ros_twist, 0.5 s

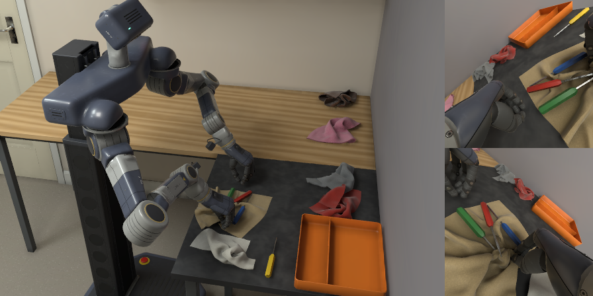R 377 -55 16, 1 9 -100, 96 27 3, 0, tips 20 45 123, 22 59 128, 7 45 123, -12 47 121, -28 49 109. L 380 163 30, 1 -7 -100, -100 7 -1, 2, tips 15 -37 122, 21 -55 127, 4 -54 125, -13 -59 121, -28 -57 110. Base. Camera 761 -1295 1129, -25 81 -54, 96 29 -1

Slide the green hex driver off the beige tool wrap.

right_twist: {linear: {x: 0.000, y: 0.000, z: 0.000}, angular: {x: 0.00, y: 0.00, z: 0.00}}
right_gripper: {position: 0.000}
right_thumb: {thumb_x: 0.000, thumb_y: 0.000, thumb_z: 0.000}
right_index: {index_x: 0.000, index_y: 0.000, index_z: 0.000}
right_middle: {middle_x: 0.000, middle_y: 0.000, middle_z: 0.000}
right_ring: {ring_x: 0.000, ring_y: 0.000, ring_z: 0.000}
right_little: {little_x: 0.000, little_y: 0.000, little_z: 0.000}
left_twist: {linear: {x: -0.024, y: -0.064, z: 0.021}, angular: {x: -0.03, y: -0.03, z: 0.04}}
left_gripper: {position: 0.029}
left_thumb: {thumb_x: 0.000, thumb_y: 0.014, thumb_z: 0.002}
left_index: {index_x: 0.000, index_y: -0.010, index_z: -0.005}
left_middle: {middle_x: 0.000, middle_y: -0.014, middle_z: -0.002}
left_ring: {ring_x: 0.000, ring_y: -0.011, ring_z: -0.001}
left_little: {little_x: 0.002, little_y: -0.016, little_z: 0.000}
cmd_vel: {linear: {x: 0.000, y: 0.000}, angular: {z: 0.000}}
